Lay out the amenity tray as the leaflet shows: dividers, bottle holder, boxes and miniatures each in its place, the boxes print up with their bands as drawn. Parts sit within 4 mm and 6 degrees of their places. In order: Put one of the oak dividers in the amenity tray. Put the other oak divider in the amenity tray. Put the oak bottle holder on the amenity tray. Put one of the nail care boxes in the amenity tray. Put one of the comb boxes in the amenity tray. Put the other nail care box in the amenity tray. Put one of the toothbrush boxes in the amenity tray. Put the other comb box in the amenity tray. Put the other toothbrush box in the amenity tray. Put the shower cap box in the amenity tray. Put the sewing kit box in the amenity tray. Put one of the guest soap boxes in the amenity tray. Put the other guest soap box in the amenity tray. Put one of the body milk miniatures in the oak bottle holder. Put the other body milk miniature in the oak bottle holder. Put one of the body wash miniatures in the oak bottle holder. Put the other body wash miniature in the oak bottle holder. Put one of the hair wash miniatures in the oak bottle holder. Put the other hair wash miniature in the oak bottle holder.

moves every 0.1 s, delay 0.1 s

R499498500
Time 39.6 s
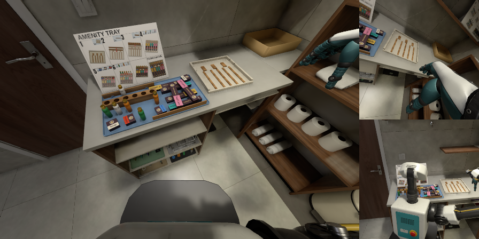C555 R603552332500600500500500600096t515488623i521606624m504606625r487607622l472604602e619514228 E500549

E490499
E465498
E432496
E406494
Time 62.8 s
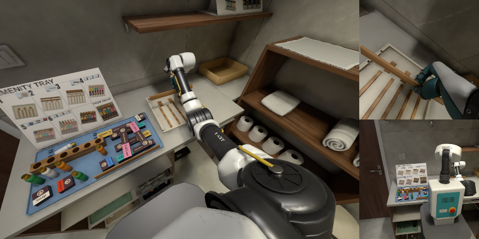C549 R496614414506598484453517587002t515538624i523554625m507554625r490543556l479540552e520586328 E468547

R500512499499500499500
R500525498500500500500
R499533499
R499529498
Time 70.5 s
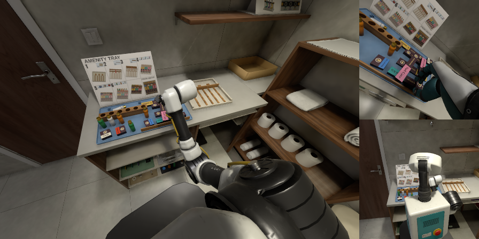C549 R495614367500600501466500594016t515532624i523562625m507563625r490541566l478539559e523623295 E468547

hold
hold
hold
R499497496502500501500t500499500i500501500
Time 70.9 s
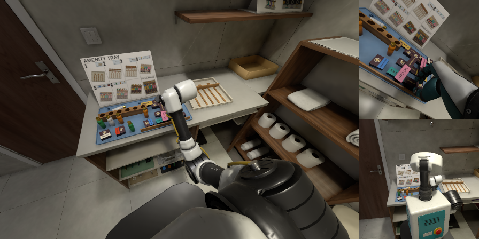C549 R494614366500600500466500594016t515532624i523562625m507563625r490541566l478539559e521623292 E468547

R500498497505500502500
R501499498510500503500
R500499497513500504500
R500499495514500505500
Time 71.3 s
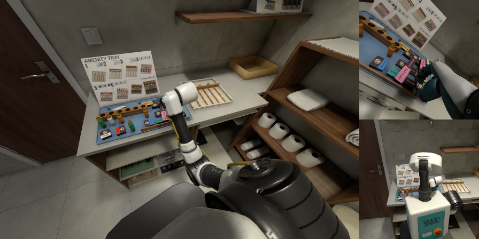C549 R495614366497600509466490594017t515531624i523563625m507563625r490541566l478539559e524626287 E468547

R500500495513500504500
R500505496509500503500
R499512498505500502500
R499525499
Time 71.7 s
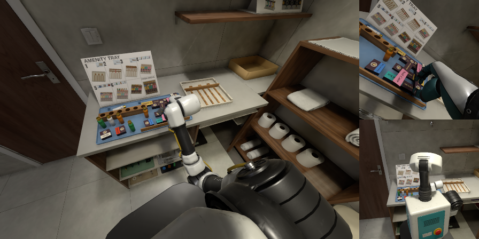C549 R495616366492597524467475591017t515531624i523563625m507563625r490541566l478539559e527630278 E468547

R499535500
R500531499
R500521498
R499510499
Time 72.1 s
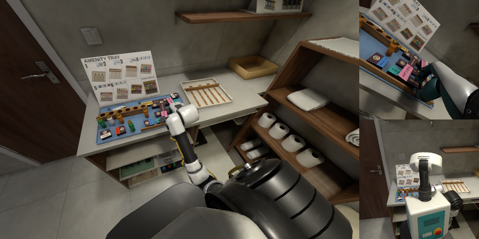C549 R494628366491597524467474591017t515531624i523563625m507563625r490541566l478539559e531632271 E468547

R499505499
hold
hold
hold
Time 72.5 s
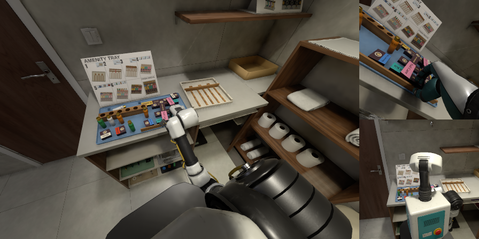C549 R494630366491597525467474591017t515531624i523563625m507563625r490541566l478539559e531632270 E468547

hold
hold
R499499500
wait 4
R500500500
R500507500
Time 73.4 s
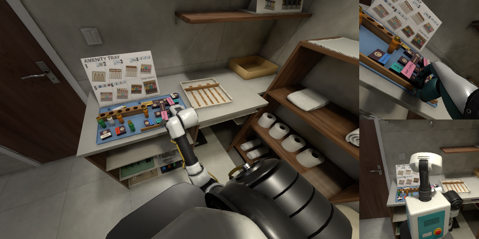C549 R494630366491597525467474591017t515531624i523563625m507563625r490541566l478539559e531632270 E468547

R500515499
R499514498
R499508499
hold
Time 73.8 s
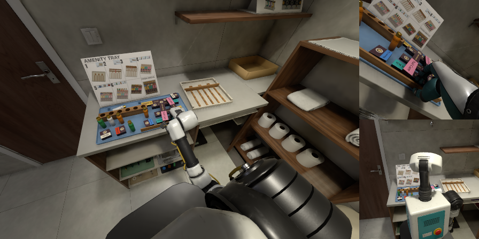C549 R494635366491597524467474591017t515531624i523563625m507563625r490541566l478539559e533633268 E468547

hold
hold
Rt500505500i500496500m500495500
hold
Ri500496500m500494500
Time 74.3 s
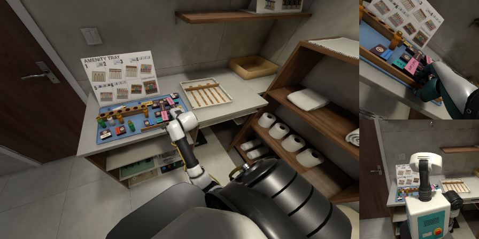C549 R494636366491597525467474591013t515533624i523561625m507560626r490541566l478539559e533633268 E468547

Rt500504500i500496500m500494500
Rt500504500i500496500m500494500
Rt500504500i500495500m500494500
Rt500499500i500495500m499500499
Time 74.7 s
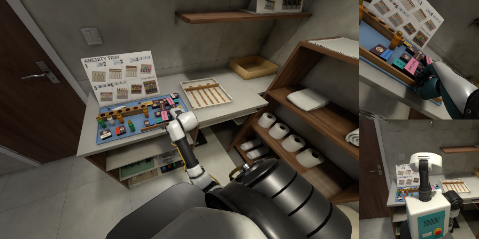C549 R494636366491597525467474591004t515536625i523556625m507555626r490541566l478539559e533633268 E468547

Ri500495500
Rt500506498i500499499m499495498
Rt501513496i499498498m500492497r500500498l501501499
Rt502518494i499496497m500490496r500500497l501501497
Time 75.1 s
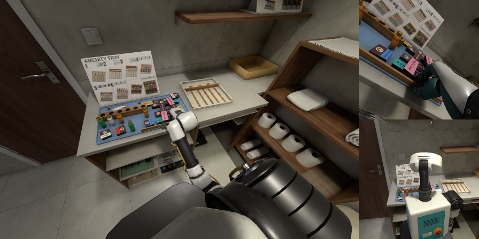C549 R494636366491597525467474591003t515536625i524554626m506554626r490541566l478539559e533633268 E468547

Ri499494498
R499499499499500499500r500500497l501500497
R499498499497500499500r500500497l501500498
R499498500496500499500l500500498
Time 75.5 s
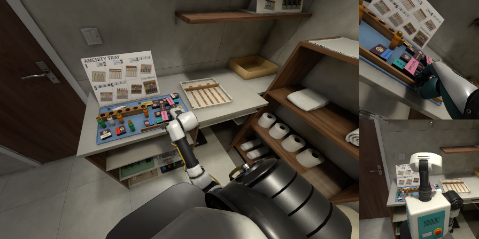C549 R494636366492597524467475591001t516537624i524554625m507553626r490541562l479539556e532633268 E468547

R499498500495500498500m498490496r500500497l500500498
R499496500493500497500
R499494501489500496500r500501497l500501498
R499491502488500496500
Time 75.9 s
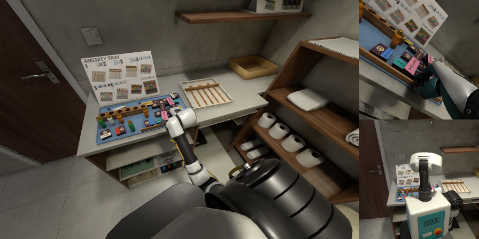C549 R494635366495599515466484593001t515537624i524553625m507553626r490541559l479539553e530631275 E468547

R499489501490500496500
R499487499493500497500i498495498m499490495r499501498l500501499
R499484498
R499476499
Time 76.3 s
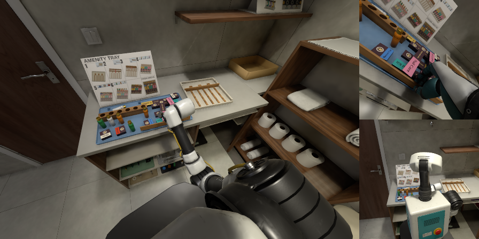C549 R494632366499600503466497594001t516537624i524554625m507552626r490542557l478541552e527629282 E468547

R499465501
R500456509
R499451521500499500500
R499455536499499500500
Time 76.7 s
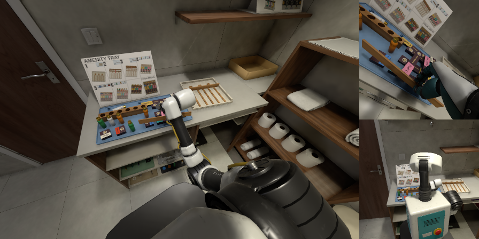C549 R494618369499600503466497594001t516537624i523554625m507552626r490542556l478541551e524623294 E468547

R498464551499499500500
R499477561499498500500
R499488564
R499497562500499500500t500515495r500501499l500501499
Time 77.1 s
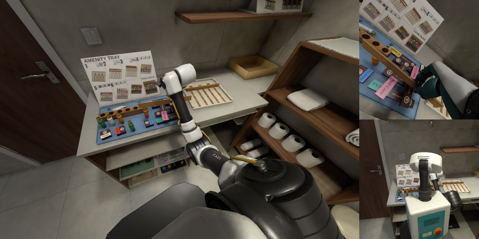C549 R494606390500600500464500593001t516537624i523554625m507552626r490542556l478541551e524608313 E468547

R498504558500499500500
R498513546
R498523531501499500500
R499523516
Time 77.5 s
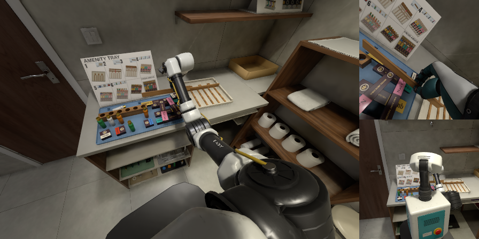C549 R493609411500600499463501593001t516537625i523554625m507552626r490543556l478542551e521598322 E468547

R500513506
hold
hold
hold
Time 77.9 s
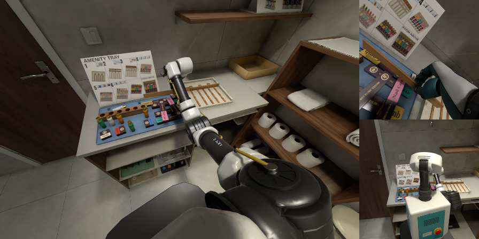C549 R494614414500600500462500593001t516537625i523554625m507552626r490543556l478542551e521598322 E468547

hold
Rl501499502
Rm499493496
hold
Rl501499501
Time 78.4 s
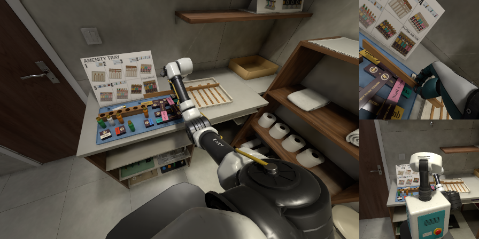C549 R493614414500600500462500593001t516537625i523554625m506552626r490543556l478541552e521598321 E468547

hold
Rl501499501
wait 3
B502497499
B505490498
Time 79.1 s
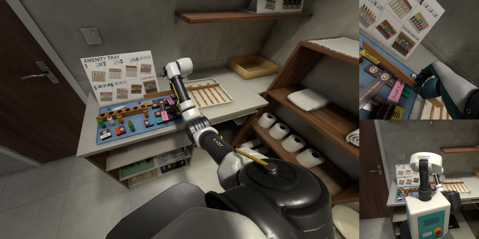C549 R493614414500600500462500593001t516537625i523554625m506552626r490543556l479540553e522598322 E468547

B510480496
B515469494
B519460492
B523452490
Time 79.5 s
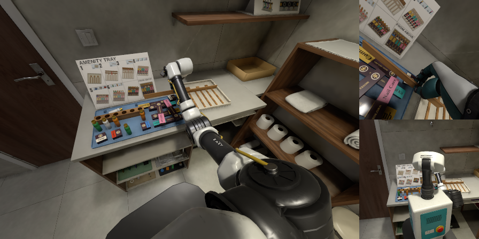C549 R494614415500600500462500593001t516537625i523554625m506552626r490543556l479540553e524598325 E468547

B526446489
B527444488
B527443488
B527443488
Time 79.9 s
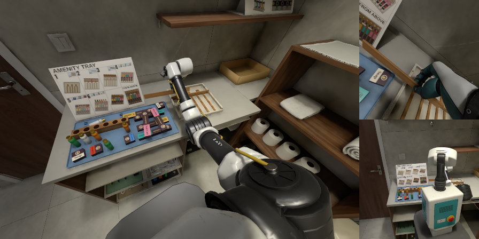C549 R494615414500600500462500593001t516537625i523554625m506552626r490543556l479540553e524598324 E468547

B526446489
B524450489
B520458491
B517465493
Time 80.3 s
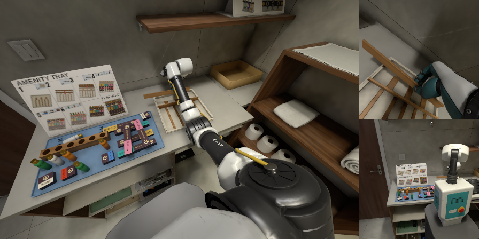C549 R493615413500600500462500593001t516537625i523554625m506552626r490543556l479540553e522598322 E468547

B512475495
B507485497
hold
hold
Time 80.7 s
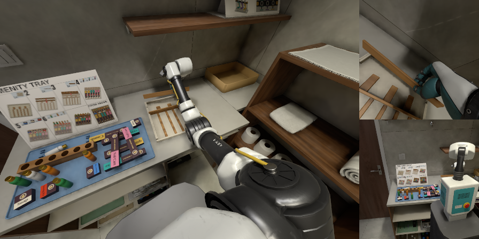C549 R493614413500600500462500593001t516537625i523554625m506552626r490543556l479540553e520598320 E468547

hold
hold
hold
hold
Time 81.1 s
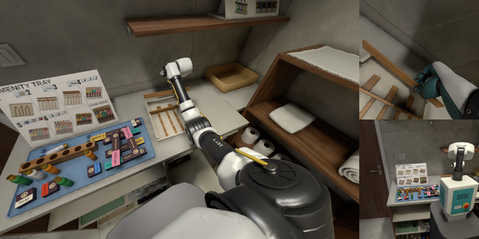C549 R493614414500600500462500593001t516537625i523554625m506552626r490543556l479540553e522598322 E468547

hold
hold
hold
hold
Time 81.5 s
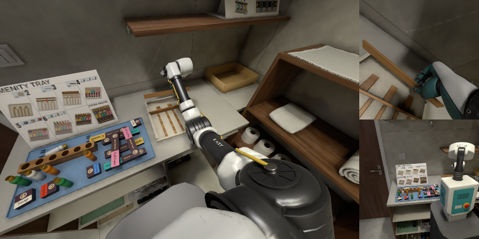C549 R493614414500600500462500593001t516537625i523554625m506552626r490543556l479540553e521598321 E468547

hold
R501498500497497500500
R502498501494493501500
R503497501491491501500
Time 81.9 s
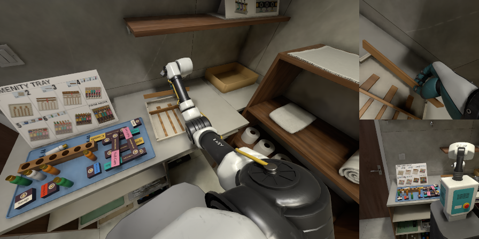C549 R494614414500600497460503592001t516537625i523554625m506552626r490543556l479540553e522596323 E468547

R502499501491491501500
R501502500494494500500
R500509499
R499521498
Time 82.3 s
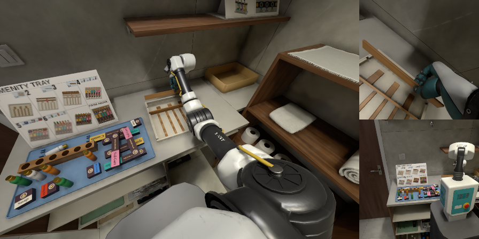C549 R495616414500599487451511586001t516537625i523554625m506552626r490543556l479540553e522590326 E468547

R499529498
R500527498
R500518498
R500508499
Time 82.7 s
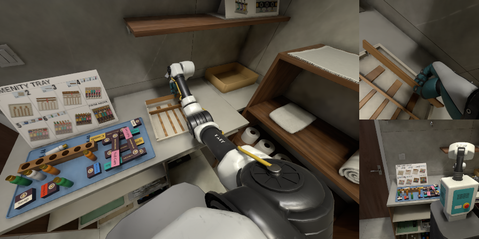C549 R494626414500599487451511586001t516537625i523554625m506552626r490543556l479540553e523594324 E468547

R500504498
hold
hold
hold
